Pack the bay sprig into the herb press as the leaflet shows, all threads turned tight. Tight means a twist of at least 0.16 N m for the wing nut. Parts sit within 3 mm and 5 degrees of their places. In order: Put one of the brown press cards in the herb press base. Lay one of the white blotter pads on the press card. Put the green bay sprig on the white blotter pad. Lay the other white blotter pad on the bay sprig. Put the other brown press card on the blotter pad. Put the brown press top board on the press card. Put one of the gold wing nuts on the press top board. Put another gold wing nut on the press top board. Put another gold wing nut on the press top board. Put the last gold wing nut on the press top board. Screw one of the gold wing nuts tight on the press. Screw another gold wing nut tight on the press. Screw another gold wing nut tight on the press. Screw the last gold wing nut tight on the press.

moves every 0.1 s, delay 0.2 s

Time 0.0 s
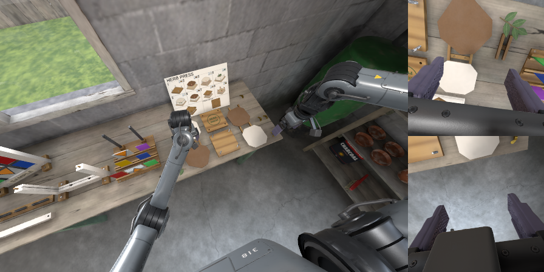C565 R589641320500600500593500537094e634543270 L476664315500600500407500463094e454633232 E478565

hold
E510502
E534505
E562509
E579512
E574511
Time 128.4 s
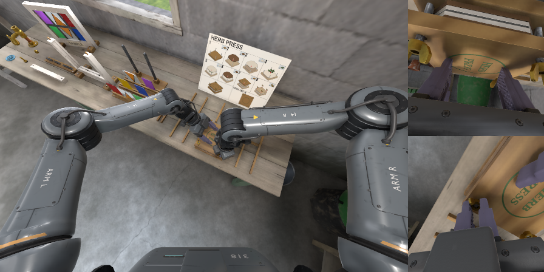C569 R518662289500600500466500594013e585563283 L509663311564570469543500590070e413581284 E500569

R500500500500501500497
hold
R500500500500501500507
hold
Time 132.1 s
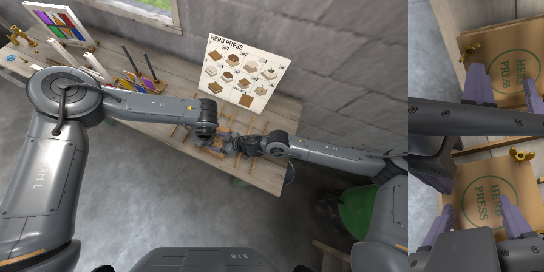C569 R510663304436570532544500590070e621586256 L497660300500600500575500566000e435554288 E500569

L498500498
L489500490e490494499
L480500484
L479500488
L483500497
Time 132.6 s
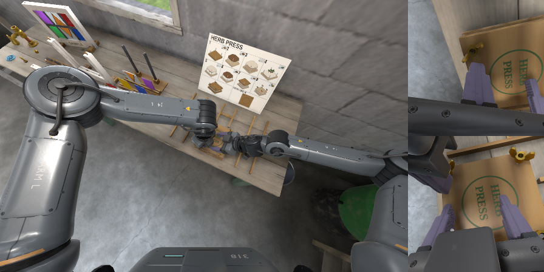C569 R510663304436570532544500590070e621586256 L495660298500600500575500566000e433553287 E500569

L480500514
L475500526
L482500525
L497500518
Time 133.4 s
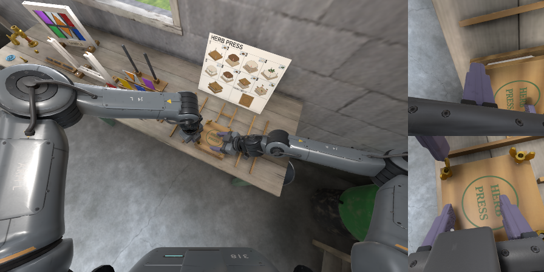C569 R510663304436570532544500590070e621586256 L483660306500600500575500566000e425552287 E500569

L520500485
L524501473e514500501
L518501474e511498500
L504500482
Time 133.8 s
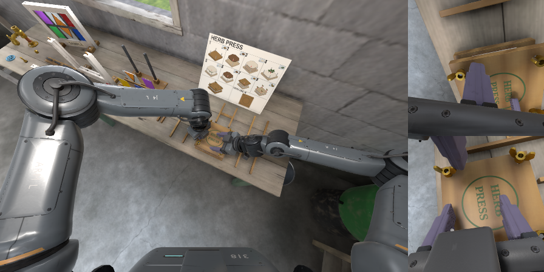C569 R510663304436570532544500590070e621586256 L493660308499600500575500566000e432554288 E500569

L488500482
L479500479
L479500485
L483500497
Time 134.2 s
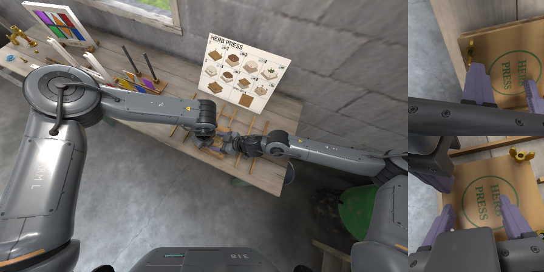C569 R510663304436570532544500590070e620586256 L496661299500600500575500566000e433553287 E500569

L480500515
L475500527
L482500526
L496500518
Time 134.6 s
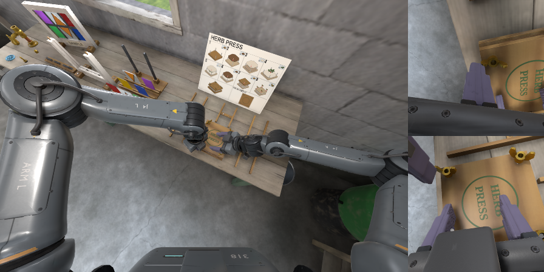C569 R510663304436570532544500590070e620586256 L487661297500600500575500566000e425553287 E500569

L511501517
L521501520
L521500514
L517500502
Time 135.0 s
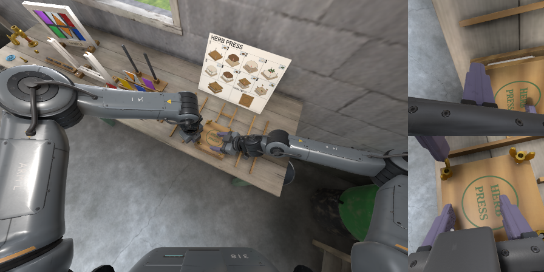C569 R510663304436570532544500590070e621586256 L483661305500600500575500566000e424553287 E500569

L520501485e513500501
L525501473e517498500
L518501473e511499500
L504500481
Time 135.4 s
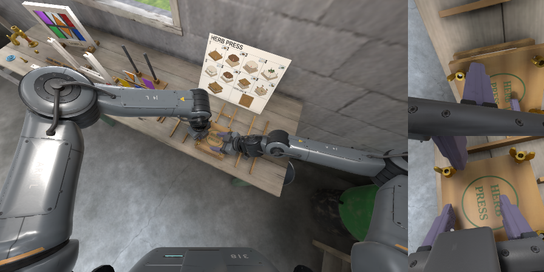C569 R510663304436570532544500590070e621586256 L492661309500600500575500566000e432554288 E500569

L488500482
L479501479
L484501485
L494500494
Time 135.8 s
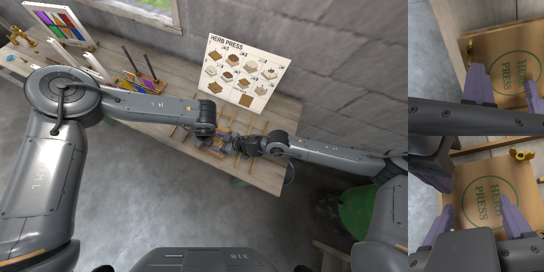C569 R510663304436570532544500590070e620586256 L497661300500600500575500566000e433554288 E500569

hold
hold
L494500500
L488501503
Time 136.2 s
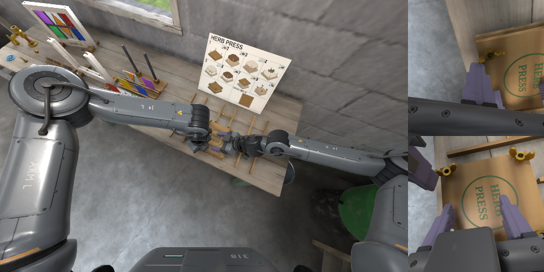C569 R510663304436570532544500590070e621586256 L492661295500600500575500566000e429553287 E500569

L480501515
L475500526
L481500525
L496500518
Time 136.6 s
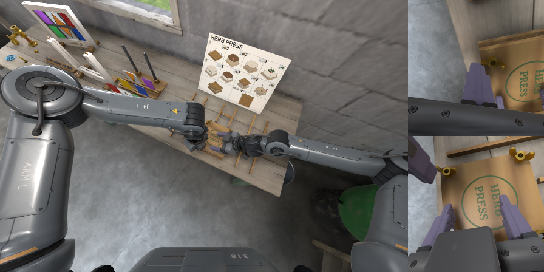C569 R510663304436570532544500590070e621586256 L487661297500600500575500566000e425553287 E500569

L512501517
L521501520
L521500514
L517500502e516499501
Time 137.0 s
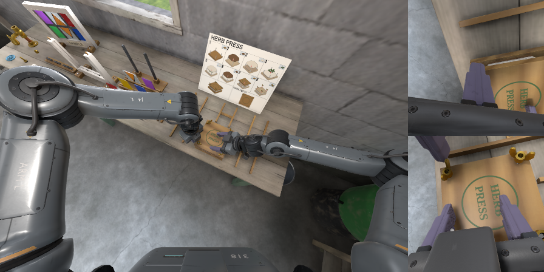C569 R510663304436570532545500590070e621586256 L483661305500600500575501566000e424553287 E500569

L520501485
L525501473
L518501473
L504501481
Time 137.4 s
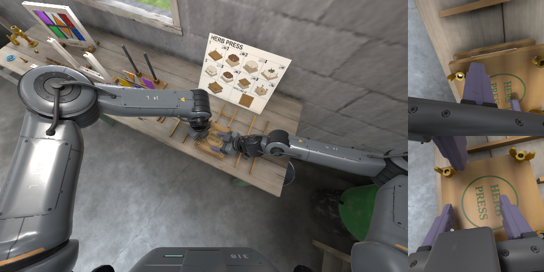C569 R510663304436570532544500590070e621586256 L493661308499600500575500566000e433554287 E500569

L488500482
L479500479
L479500485
L482501497
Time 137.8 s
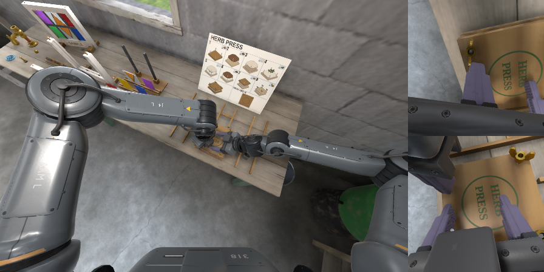C569 R510662304436570532544500590070e621586256 L496661299500600501575500566000e433554288 E500569

L480500514
L475500526e483494497
L481500526
L496500519
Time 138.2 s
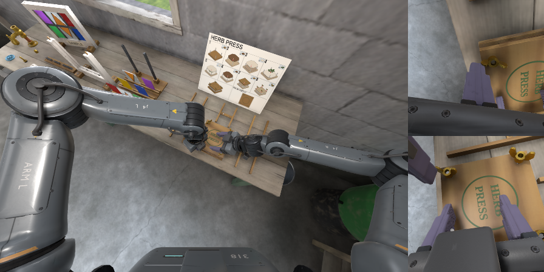C569 R510662304436570532544500590070e621586256 L487661297500600500575500566000e424554287 E500569

L512501517
L521501520
L521501514
L518500503
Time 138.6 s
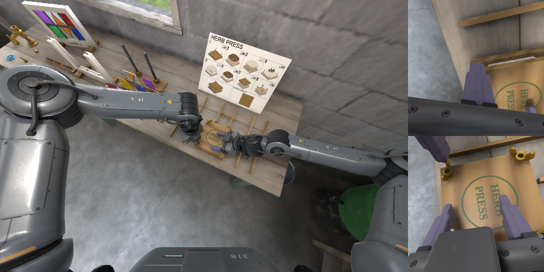C569 R510662304436570532545500590070e621586256 L484661307500600500575501566000e425553287 E500569

L520500485
L525500473
L518500474
L506500483
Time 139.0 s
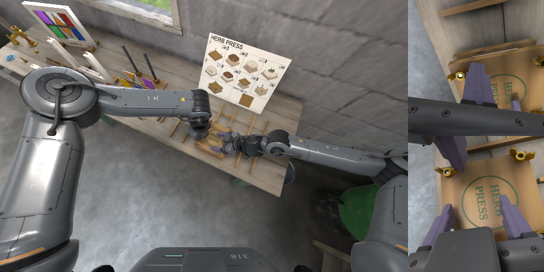C569 R510662304436570532544500590070e621586256 L493661308499600500575500566000e432555288 E500569

L500495492
L499491497500500500514
L498492500e498491499
L498496500
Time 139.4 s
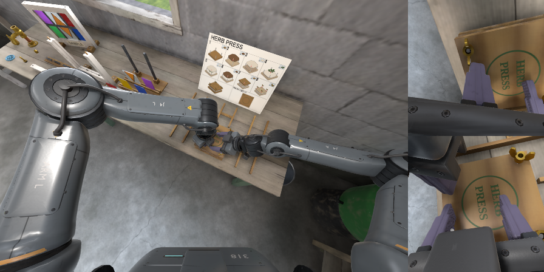C569 R510662304436570532544500590070e621586256 L498660300500600500575500566000e434555288 E500569

hold
L499500500
hold
hold
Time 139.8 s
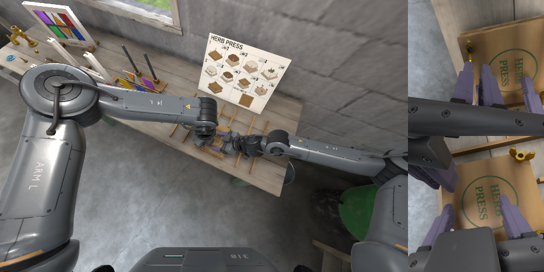C569 R510663304436570532544500590070e621586256 L497658300500600500575500566014e434553287 E500569

hold
hold
L490500503500487499500
L481501506500475499500
L482502506500482500500
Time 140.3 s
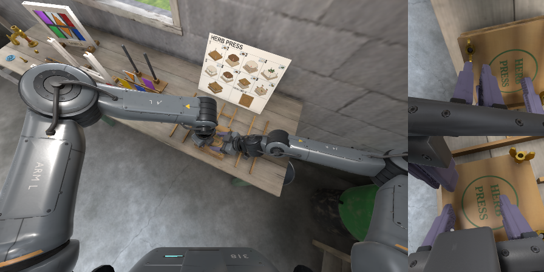C569 R510663304436570532544500590070e621586256 L496658300500600500573500568014e434553287 E500569

L491504503
L497508501500499500500
L499511500500502500500
L500507500500516500500
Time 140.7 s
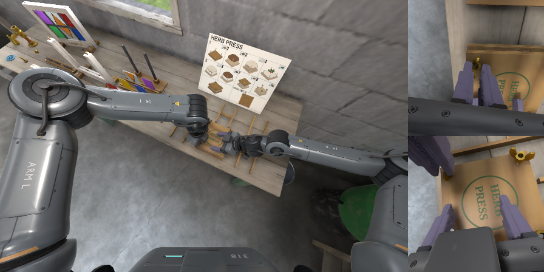C569 R510663304436570532544500590070e621586256 L490659302500600500557500582014e427555287 E500569

L500502500500531500500e505492500
L500500500500537500500
L500500500500538500500
L500501499500537500500e508487498
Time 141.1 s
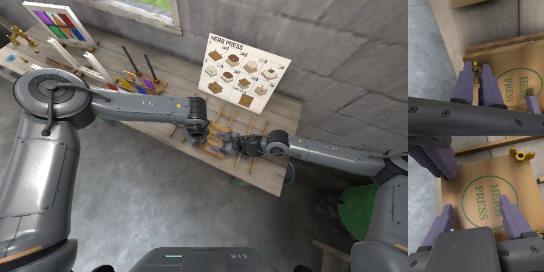C569 R510663304436570532544500590070e621586256 L490663303500600500579500561014e428556288 E500569

L500500500500537500500
L500500500500538500500
L500500500500535500497
L500500500500522500500
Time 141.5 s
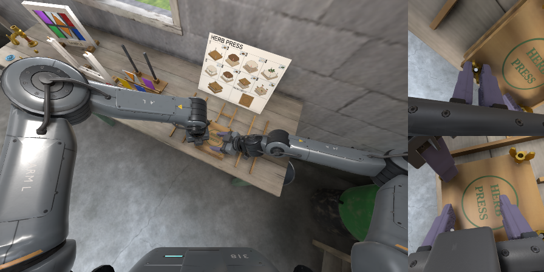C569 R510662304436570532544500590070e621586256 L490662303500600500599500515014e431549287 E500569

hold
hold
hold
L500500500500501500497
